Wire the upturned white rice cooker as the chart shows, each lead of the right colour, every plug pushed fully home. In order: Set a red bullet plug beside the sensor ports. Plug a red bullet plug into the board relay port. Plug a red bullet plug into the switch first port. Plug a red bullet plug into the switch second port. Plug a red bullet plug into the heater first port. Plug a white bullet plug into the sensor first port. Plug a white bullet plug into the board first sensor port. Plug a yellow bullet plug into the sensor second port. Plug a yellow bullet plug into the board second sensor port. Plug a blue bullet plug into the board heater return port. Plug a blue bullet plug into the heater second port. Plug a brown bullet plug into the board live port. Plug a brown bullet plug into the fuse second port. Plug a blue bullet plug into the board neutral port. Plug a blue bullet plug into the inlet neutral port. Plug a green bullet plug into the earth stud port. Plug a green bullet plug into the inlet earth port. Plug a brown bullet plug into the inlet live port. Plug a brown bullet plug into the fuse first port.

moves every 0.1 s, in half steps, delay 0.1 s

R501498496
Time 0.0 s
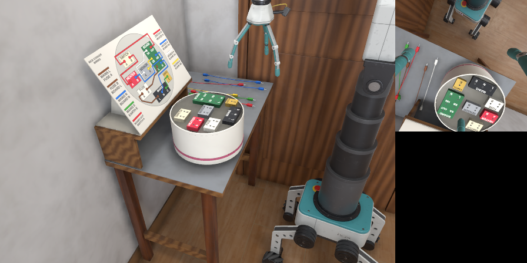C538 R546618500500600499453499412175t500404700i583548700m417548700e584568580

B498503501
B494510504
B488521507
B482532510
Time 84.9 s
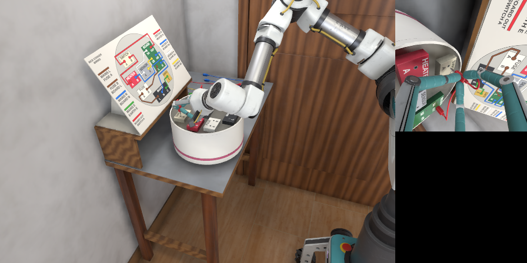C538 R478647478450554568466416541008t500493699i511505700m489504700e568566491

R501508498
R501508498
R501508498
R503506499
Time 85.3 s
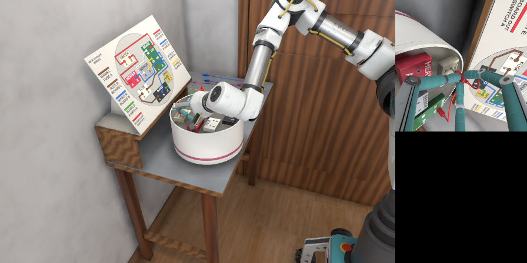C538 R478649478450553568466415541008t500493699i511505700m489504700e567568492

hold
hold
hold
Rt500497501i497499499m502500500
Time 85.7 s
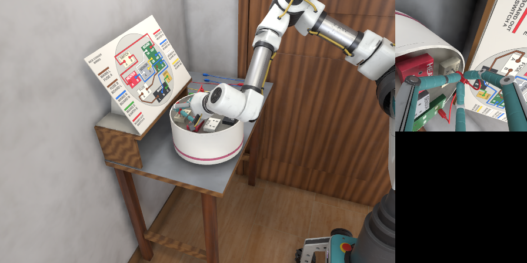C538 R478649478450553568466415541008t500493699i511506700m489505700e567569492

Rm503500500
hold
Ri496498498m504500499
hold
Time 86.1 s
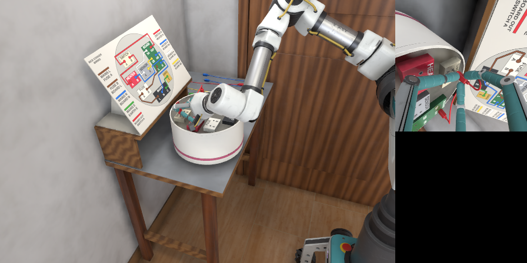C538 R478650478450553568466415541011t500490700i511507700m489506701e567569492

Ri495497498m505499498
hold
R503500497i494497498m506499498
R503504497
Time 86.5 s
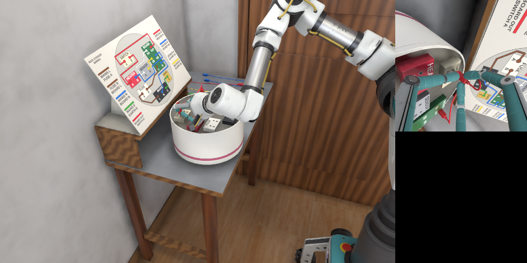C538 R478650478450553568466415541010t500490700i511506700m489505700e567569492

R503506497m506499498
R501508498i493496498
R501506498m507498498
Ri492497498
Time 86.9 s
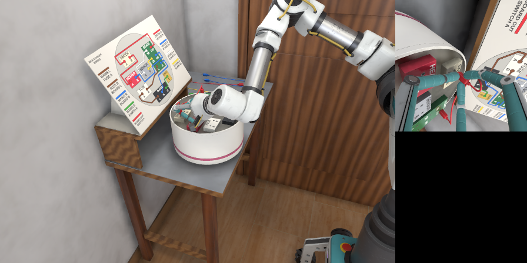C538 R478651478450553568466415541010t500490700i511505700m490506700e567569492

hold
Ri491497498
R501500498m508497498
Ri491497497
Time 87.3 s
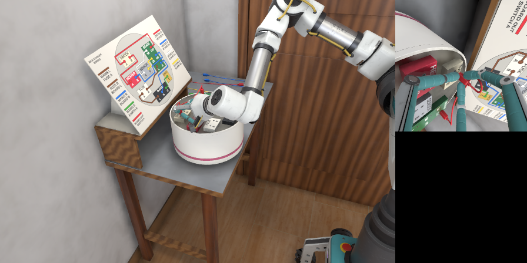C538 R478651478450553568466415541010t500490700i511505700m490506700e566570492

Rm509497497
hold
R501500496i491496497m510496497
R501502496
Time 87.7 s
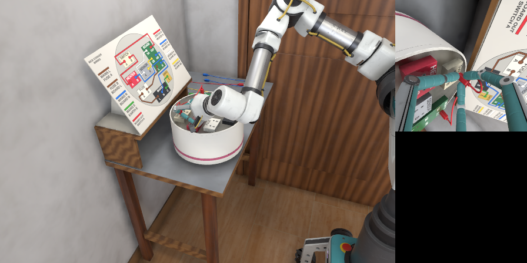C538 R478651478450553568466415541010t500490700i510505700m489506700e566570492

R501504496i490496497
R501506498m510496496
R498508499i490496496m511496496
R498506499m511496496
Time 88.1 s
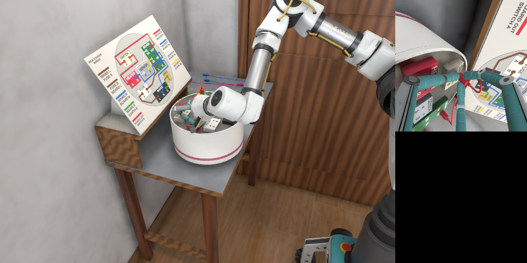C538 R478651478450553568466415541010t500490700i510505700m489506700e566570492

Ri489497496m511496496
Rm512495496
hold
hold
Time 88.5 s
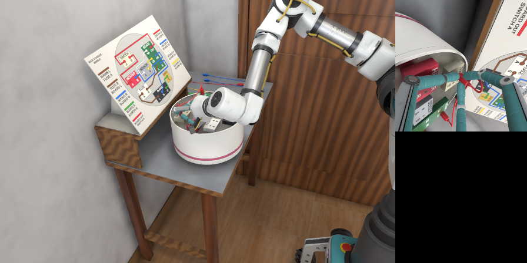C538 R478652478450553568466415541010t500490700i510505700m490506700e566571492

R501498498t500495500i494499497m507498496
R501494496t500493500i496501497m505499497
Ri497501497m504499497
R501492496i497501498m503500498
R501482496493500496500t500496501i498502499
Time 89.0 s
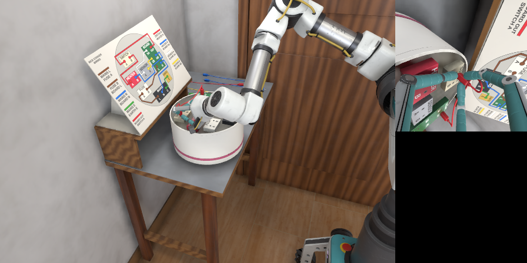C538 R478652478450553568466415541013t500486699i511506698m489506698e566570492

R501470498484498490500t500495501m502501499e519484519
R499456502469498479500i499502499m502502499e535478541
R498452506456498466500t500500499i500502500m501502500e540482551
R494456513443498456500t500502500i502501501m498501501e535496554
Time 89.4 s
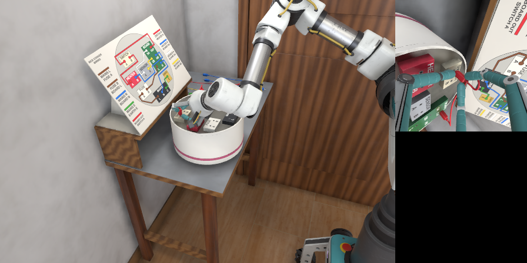C538 R478650478451558565463419545017t500481700i511508698m489506698e569568495

R489466515434498450500t500504500i502500502m498499502
R487476515436496453500t500503499i499498500m501498500
R487486513442496459500t500512496i486491495m514491495
R491494508462498475500t500505500i498498501m502498501
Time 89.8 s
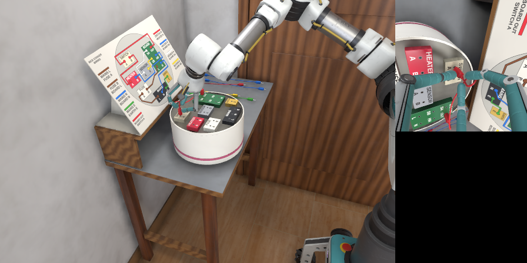C538 R478645478471588538444453568016t500485699i512508699m489507699e573568503

Rt500501501i500500502m500500502
R500502500493500496500t500500502i500501502m500501502
R501502498t500503501i497498501m503498501
R502506501i496498500m504498500
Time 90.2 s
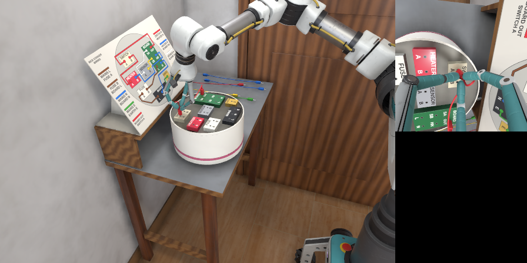C538 R477645478482596522439472574006t500490699i508505699m492505699e572572504

R503512499t500505500i496498500m505497500
R503518499t500505500i495497500m506497500
R501522496t500506500i499500500m501499500
R501522498t500507499m501499499
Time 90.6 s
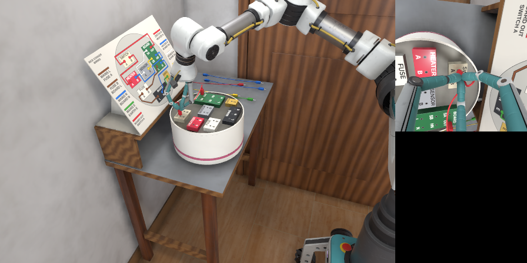C538 R478646479481596521439472574000t500494700i506504700m494503701e572573505

R501522498t500509496i489494495m512493495
Ri487492495m514491495
Rm513491496
R501512498t500502498i491495496m509494497
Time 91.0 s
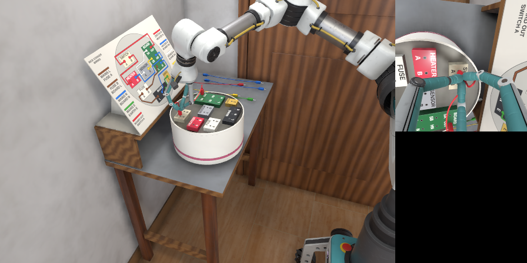C538 R478647479481596522440471574000t500498699i507504700m493505700e572573505

R501504498t500499499i495498498m504497498
R499498497t500490501i504503500m496502500
R501492498t500485501i510506500m490506500
R501486498i511508500m488508500
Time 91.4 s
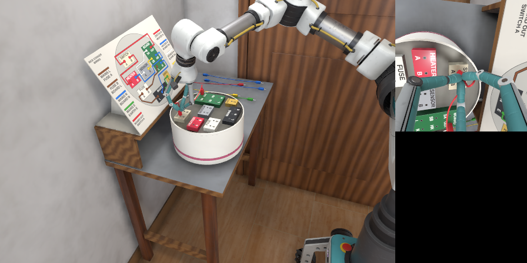C538 R478647479481596521439472574003t500493699i507503699m493504699e572573505

R503480499i507505500m493505500
Ri502501500m498501500
Ri499499500m501499500e500492494
hold
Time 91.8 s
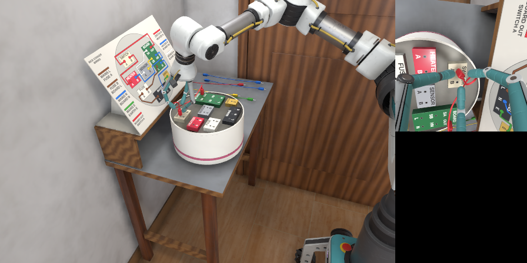C538 R477645479482596521439472574027t500481700i518510699m482511699e572573505

R501496496
hold
hold
R501502498t500506499i496498500m504498500
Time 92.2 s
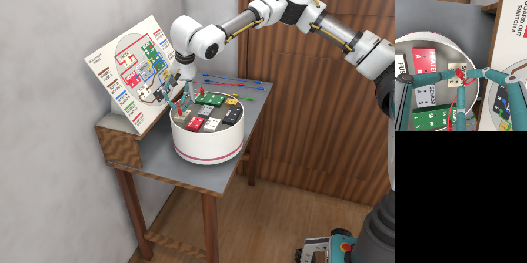C538 R477645479482596521439472574026t500481700i516509699m483510699e573571504

R501506498502500501500
R501508498t500505500i496498500m504498500
R501504498t500504500i496498500m504498500
Rt500504500i496498500m503498500
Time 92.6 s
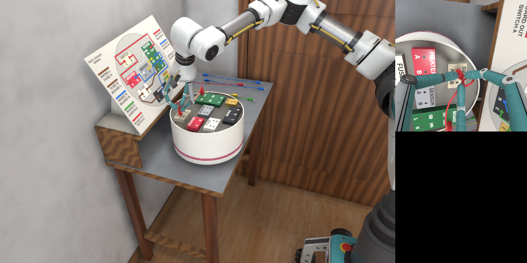C538 R477646479482596522439471574015t500487699i512507699m487507699e573572504

Rt500505500i496498500m504498500
Rt500504500i496498500m503498500
Rt500504500i496498500m503498500
Rt500504500i495498500m504498500
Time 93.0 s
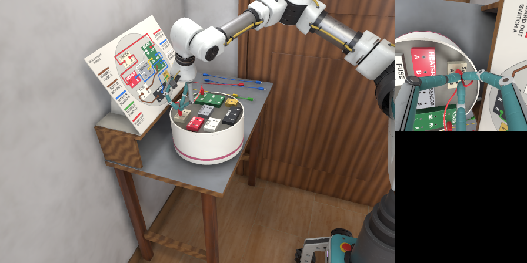C538 R477646479481596522439471574004t500493699i508504700m491505699e572572504

Rt500504500i495498500m504498500
Rt500505500i495497500m504497500
Rt500502500i494497499m505497500
R501502498t500500499i493496499
R501504498t500500499m507496499
R501510496t500508497i489494495m510494495
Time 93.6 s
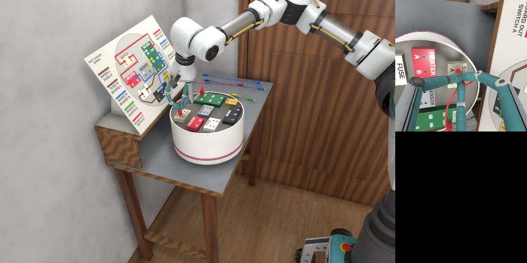C538 R477646479481596522439471574000t500495700i505503701m493504701e572572504

R501514496t500510497i487494494m512494495
R501520496501500498500
R501522498
R501522498m511492495
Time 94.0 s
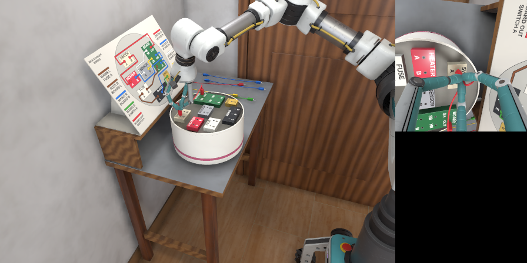C538 R477646479481596522439471574000t500497699i505504701m494505700e572572504

R501518498
R502516501
Ri488492495
R502512501t500503499i492494496m507494497
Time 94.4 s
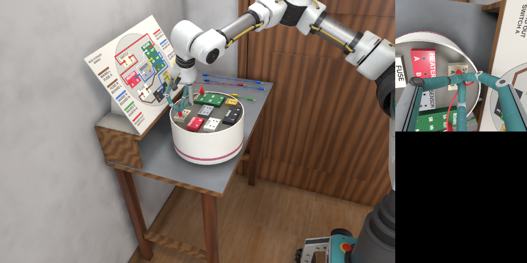C538 R477647479481596523439471574000t500498699i505504701m494505700e572573504

R500506500t500499500i496497498m504496499
R500500500t500490501i505502499m496501500
R502494501t500483501i511506499m490504500
R503488499t500483500i513507499m488506499
R503478497t500493500m492504500
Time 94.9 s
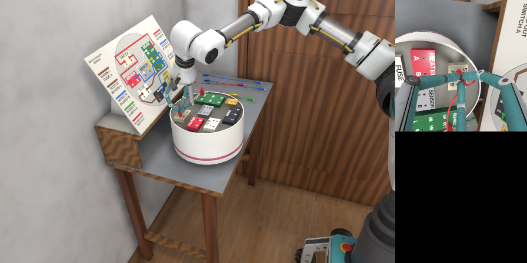C538 R477648479482596522439471574006t500491700i508504700m492505700e572573504

R503480497i503502500m498501500
Rt500502500i499500500
Rm502499500
hold
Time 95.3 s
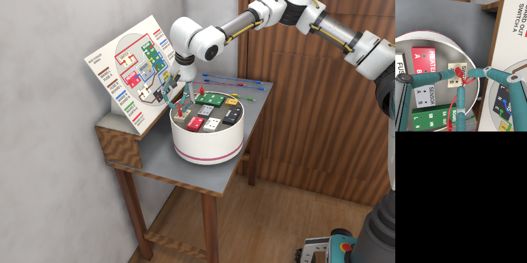C538 R477645479482596522439471574028t500480700i518510699m483510699e572572504

Ri499500500
hold
R504482495
R505456491
R508414490502496501500
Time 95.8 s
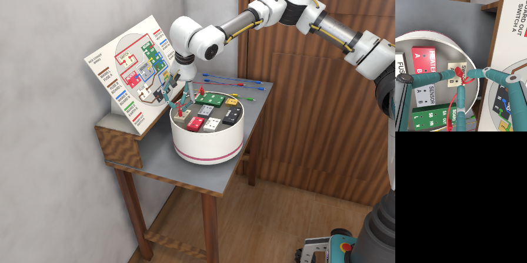C538 R477644479482596522439471574025t500481699i517509699m484509699e572572504

R511376491502490501500e511454479
R523364514507476498500e531450496
R539378553511460498500e550456527
R559416594516446495500
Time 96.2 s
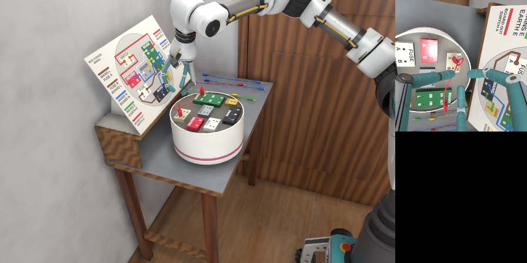C538 R479625479480595523433470568025t500481699i517510699m484509699e575565502

R574454626520434496500
R586482639525426494500e610516617
R589498642530418493500
R590506640535414491500
